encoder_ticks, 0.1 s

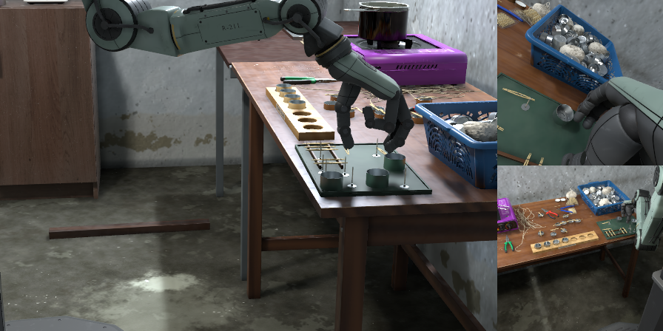R joints 30 15 88 10 -67 -15, 623 -256 66, 0 0 -100, 96 -27 0, 52, tips 20 21 149, 30 91 150, 8 91 150, -13 48 80. Torso joints 675. Camera 128 -1586 480, 19 93 -31, 98 -20 1
2390,2220,3046,2158,1286,1873,52,20,21,149,30,91,150,8,91,150,-13,48,80,675

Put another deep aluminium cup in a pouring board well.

2387,2227,3037,2161,1288,1867,52,19,20,148,30,91,150,8,91,150,-13,48,80,675
